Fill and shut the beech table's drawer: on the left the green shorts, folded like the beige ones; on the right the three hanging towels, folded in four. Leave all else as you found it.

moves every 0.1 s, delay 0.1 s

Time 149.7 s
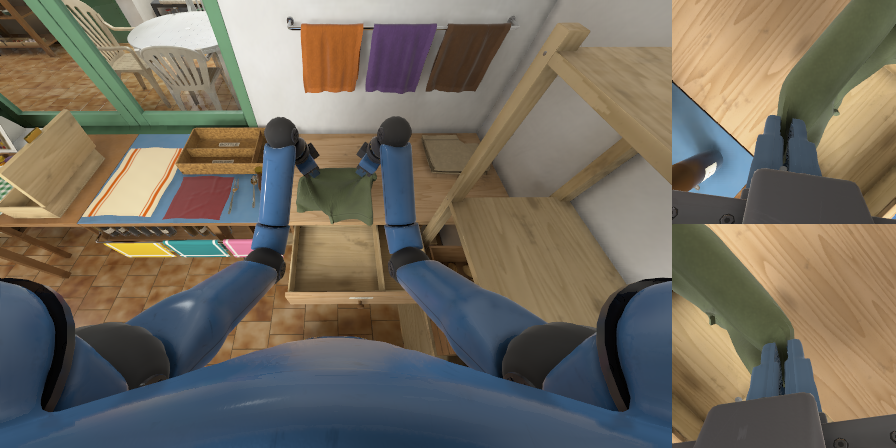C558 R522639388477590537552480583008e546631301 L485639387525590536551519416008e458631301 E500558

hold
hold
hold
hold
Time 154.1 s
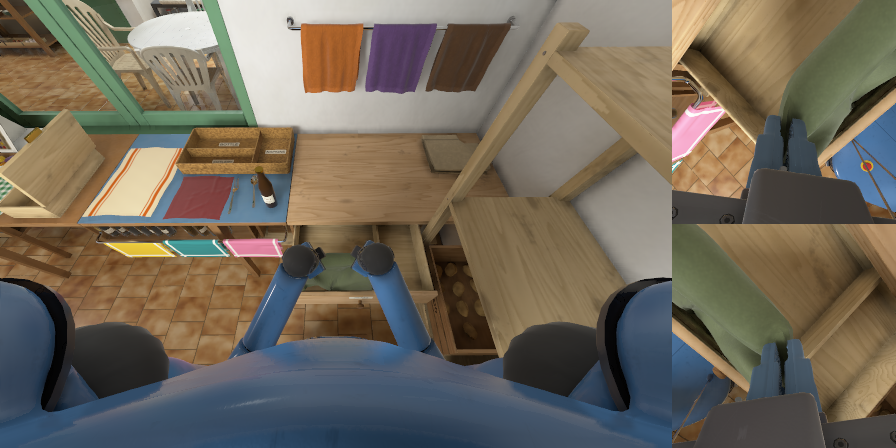C558 R522678327494591540553469579008e559652236 L484678326508591540553530421008e442652238 E500558

hold
hold
hold
hold
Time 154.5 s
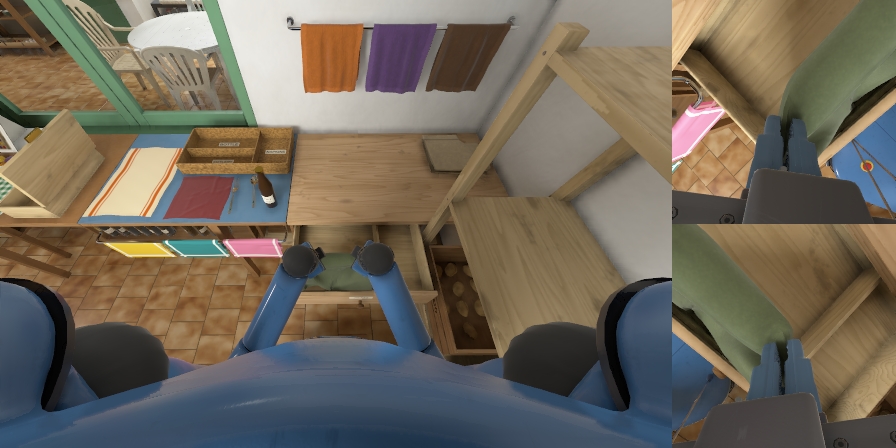C558 R522678327494591540553469579008e559652236 L485678326508591540553530421008e443652238 E500558

hold
R501502502 L500502501
R501504504 L500504504
R500507506 L499507507499500501500
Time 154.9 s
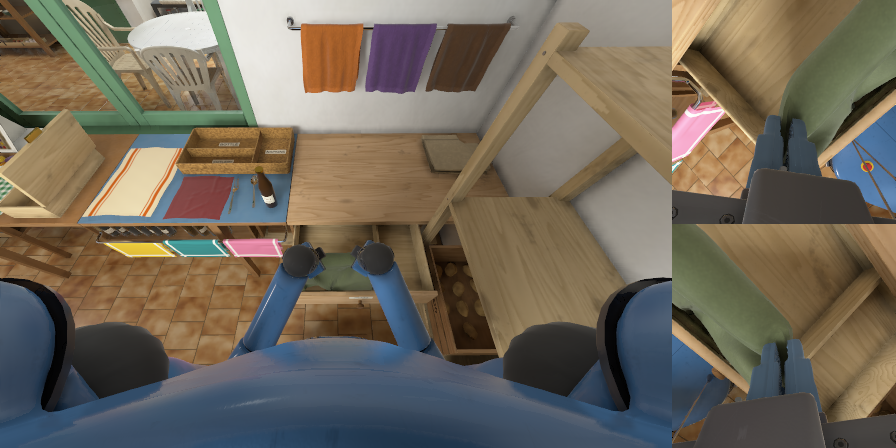C558 R522678328494591540553469579008e559652237 L485678327508591540553530421008e443652238 E500558

R500509508 L499510508
R501512511499501499500 L500512510
R501513512 L500513511500500501500
R500513512 L500513512
